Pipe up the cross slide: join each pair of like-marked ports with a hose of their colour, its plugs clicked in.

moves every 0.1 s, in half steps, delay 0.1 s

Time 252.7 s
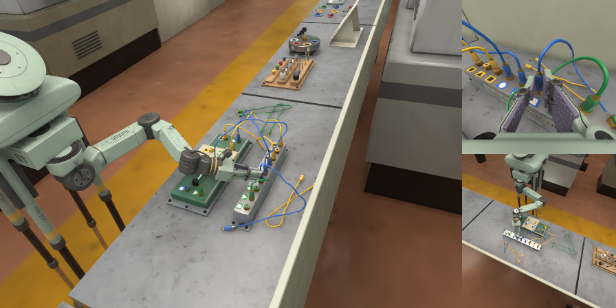C539 R506698459593536508507504400013e398684528

R504526502500500509500
R504530502
R504534502500498509500
hold
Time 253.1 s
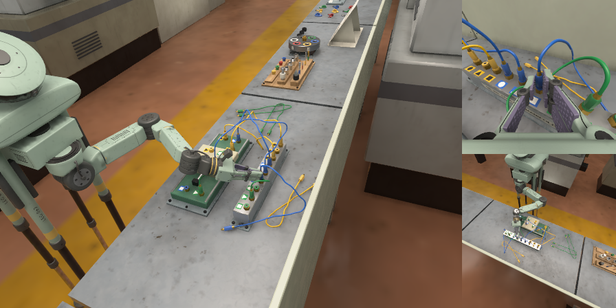C539 R506699459593537507506504400013e398684528

R505534503499500511500
hold
hold
R504534500503498511500
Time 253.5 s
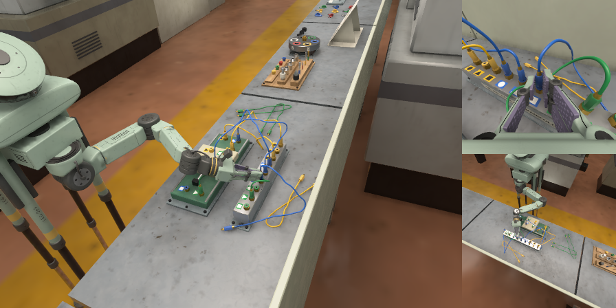C539 R506699460593537507506503400013e398685528

R504536500
R504536500
hold
hold
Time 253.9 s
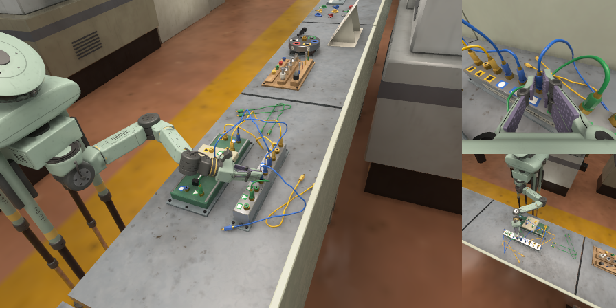C539 R506699459593537508507505400013e398684528

R504538500501500512500
R504540500500500513500
hold
R505538503
R505538503501498512500
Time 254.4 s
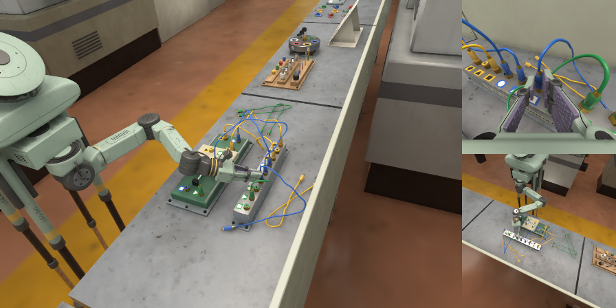C539 R506700459592538508506505400013e398684528

hold
hold
R505540503497500514500
R507544504495500518500
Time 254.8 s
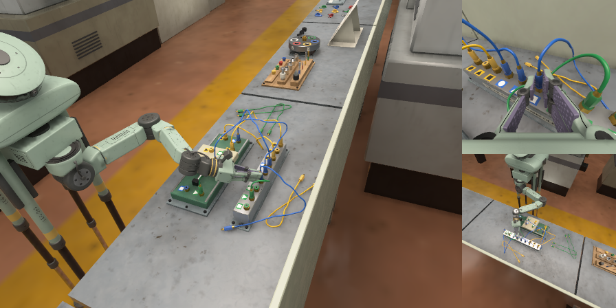C539 R506700459592538508507506400013e398684528

hold
R506544501499498515500
hold
hold
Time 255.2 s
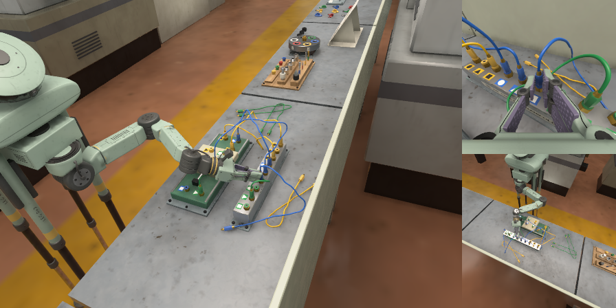C539 R506700459591540508506504400013e398684528

R508546502501500516500
R508550502501500521500
hold
hold
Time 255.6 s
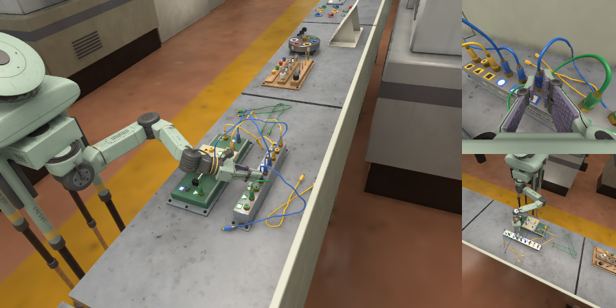C539 R506700459590542507506505400013e399683528

hold
hold
R508546502
R506536501499498511500
R504524502499498506500
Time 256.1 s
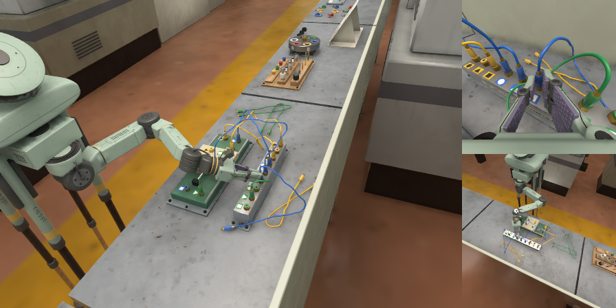C539 R505700459590543507506505400013e399683528

R502512501500500504500
R501502503501500503500
R501496503500500500500
R501494503
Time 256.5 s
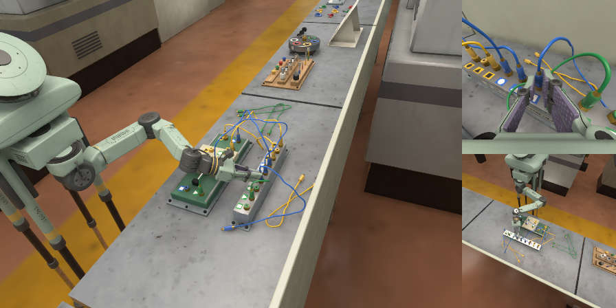C539 R505700459590543508506505400013e398682528

R501492503
hold
hold
hold
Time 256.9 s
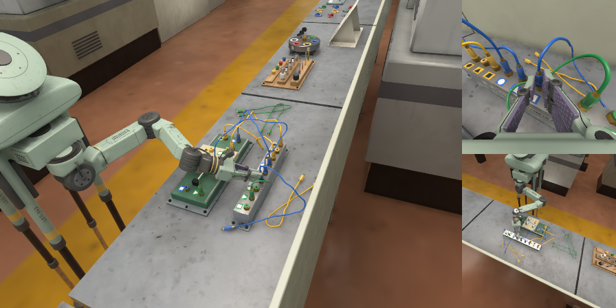C539 R505700459590543507506504400013e398682528

R499496502501498498511
R499498502
R496502500500500500500
R492502498
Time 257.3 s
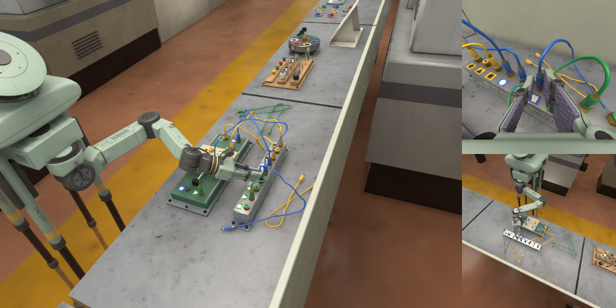C539 R505699460590543508507505400024e398682528

R486492497
R477486497e493486505
R468482497e486482509
R462476496
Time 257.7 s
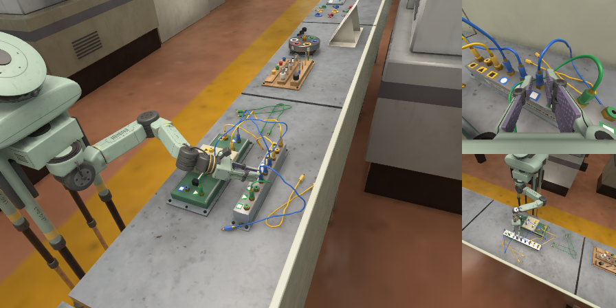C539 R501697459590543508506505400024e396679529

R458462485500500504500
R457444471499500511500
R458452447496498521500
R460458425495498527500
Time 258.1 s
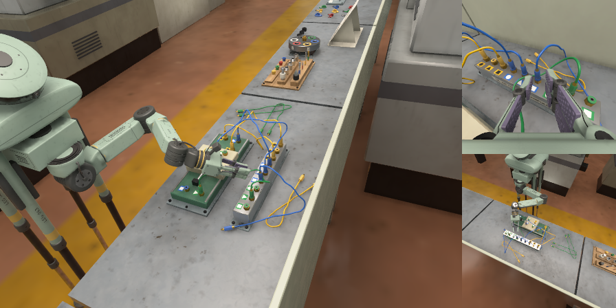C539 R493689456588546508506504400024e396675529

R467446424496498529500
R474428437498498530500
R472426433495498531500
R468446423495498531500
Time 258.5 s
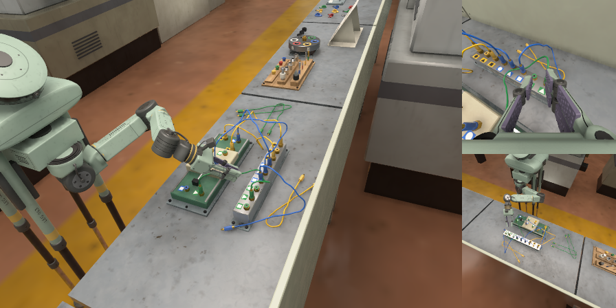C539 R485675440575566507507503400024e408659513

R465484416495498531500
R465518416497498532500
R476560438497498532500
R488590462497498532500
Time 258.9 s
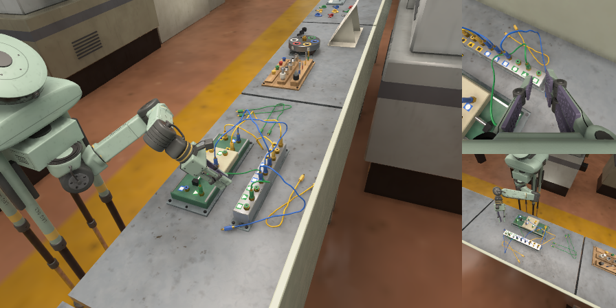C539 R479672424560580506508501400024e414654501

R497606480496498534500
R501604489495496531500e514524494
R501594494495498527500e510520498
R501578498497498523500e511530497
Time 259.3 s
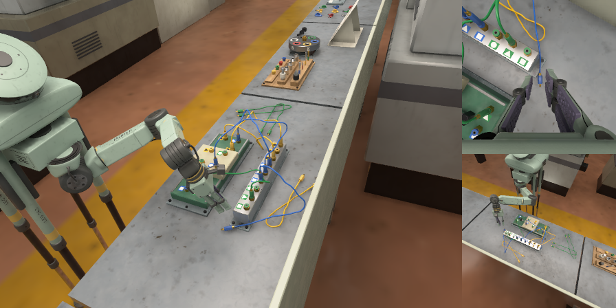C539 R477695418536593505510501401024e420661495

R500566500498498517500e509534496
R502548501
R500526500499500502500
hold
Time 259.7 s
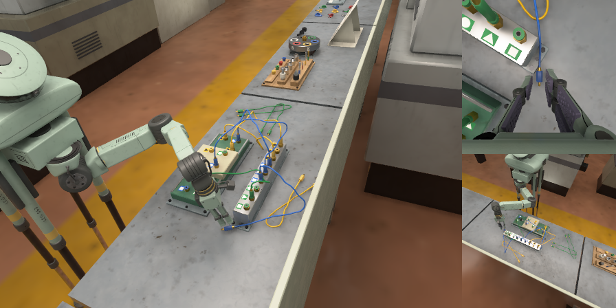C539 R477707418527596504511501401024e421666495

hold
hold
R500524496500500496497e499518502
R501546494500500491500e500528504
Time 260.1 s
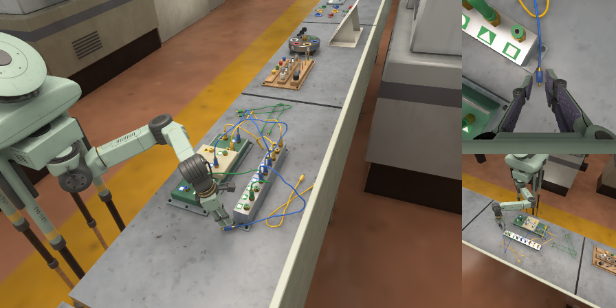C539 R477709418527596503511500401024e421667495

R502548496
R500530500
R500522500
R502514501
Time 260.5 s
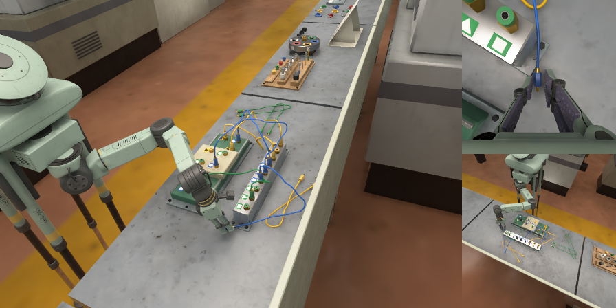C539 R477717417531595504511500401021e421672496

hold
hold
R500500500500500500479
hold
hold
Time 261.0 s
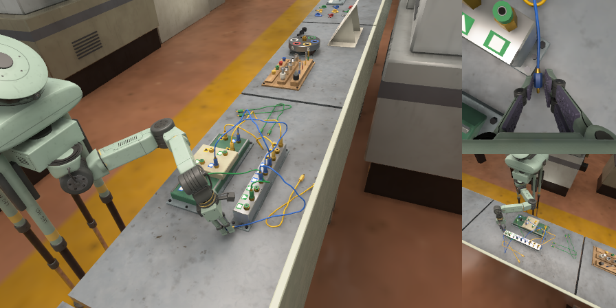C539 R478719417531595504511500401021e421673496

hold
hold
hold
hold
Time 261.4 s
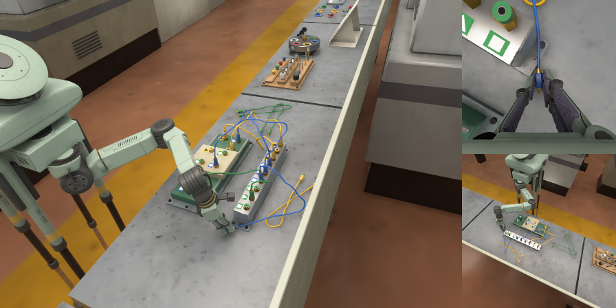C539 R478719417531595504511500401015e421673496

hold
hold
hold
hold
